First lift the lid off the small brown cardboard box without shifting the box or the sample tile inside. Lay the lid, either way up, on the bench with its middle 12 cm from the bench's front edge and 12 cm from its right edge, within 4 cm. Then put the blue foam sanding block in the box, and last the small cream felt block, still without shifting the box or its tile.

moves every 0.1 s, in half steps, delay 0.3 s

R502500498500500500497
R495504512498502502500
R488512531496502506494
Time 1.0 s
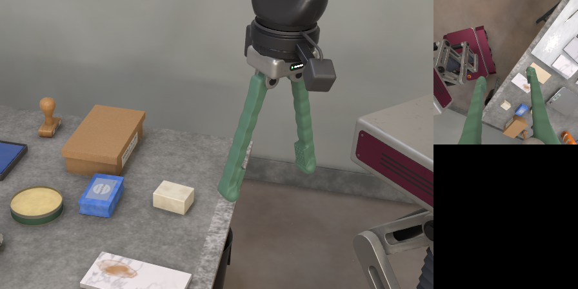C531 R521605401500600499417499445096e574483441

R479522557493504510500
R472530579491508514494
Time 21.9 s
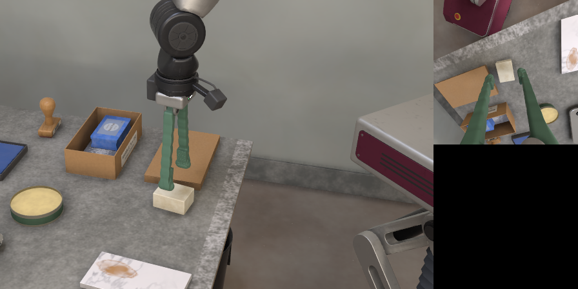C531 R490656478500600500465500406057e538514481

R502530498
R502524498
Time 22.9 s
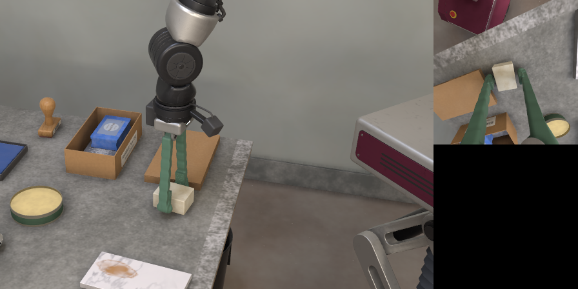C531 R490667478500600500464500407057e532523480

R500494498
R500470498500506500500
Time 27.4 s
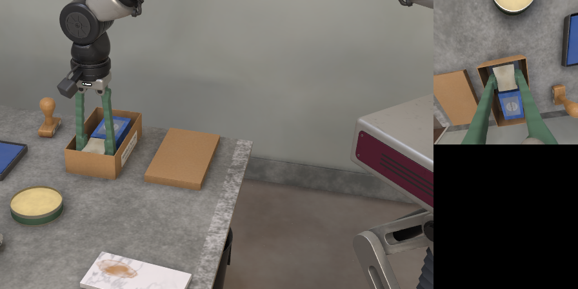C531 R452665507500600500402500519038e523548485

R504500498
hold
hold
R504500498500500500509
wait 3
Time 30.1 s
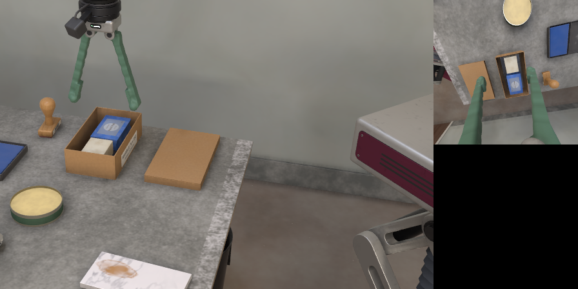C531 R457637506500600500402500519096e532525483

hold
hold
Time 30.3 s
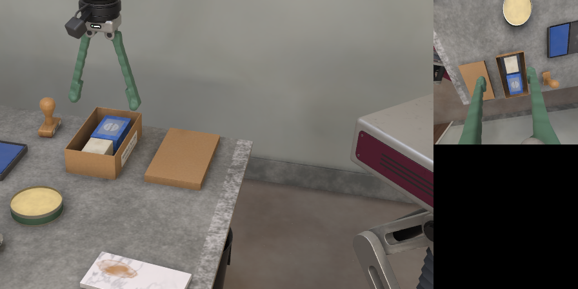C531 R457637506500600500402500519096e532525483

hold
hold
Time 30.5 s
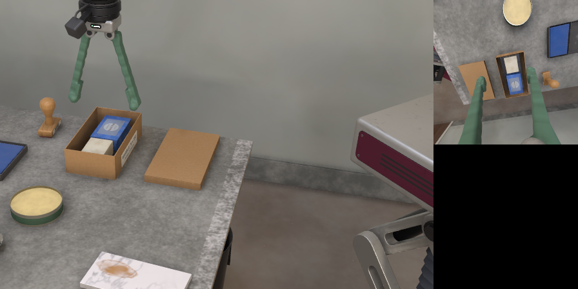C531 R457637506500600500402500519096e532525483

done
